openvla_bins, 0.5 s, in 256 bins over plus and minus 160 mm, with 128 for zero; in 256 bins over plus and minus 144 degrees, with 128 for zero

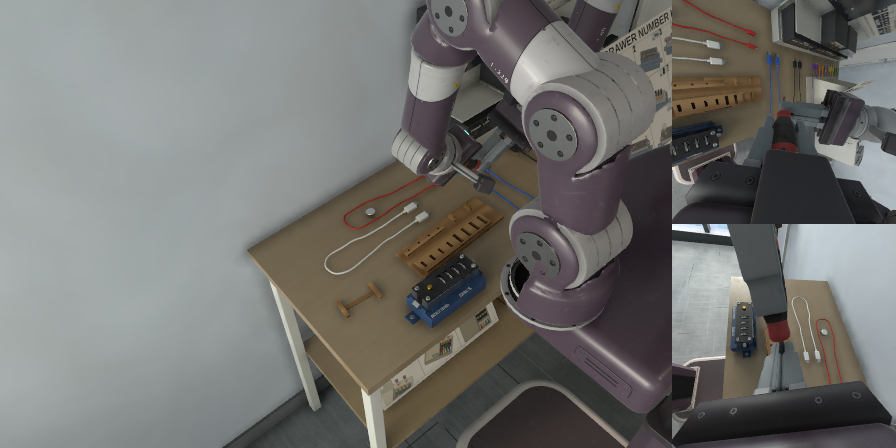R 276 -117 1061, -61 69 38, -60 -72 36, 5. L 238 -114 1002, 52 -1 86, 62 -68 -39, 30. Base. Camera 940, -11 -68 -73

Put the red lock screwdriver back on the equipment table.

128 128 128 128 128 128 0 127 128 127 128 128 128 141 128 128 128
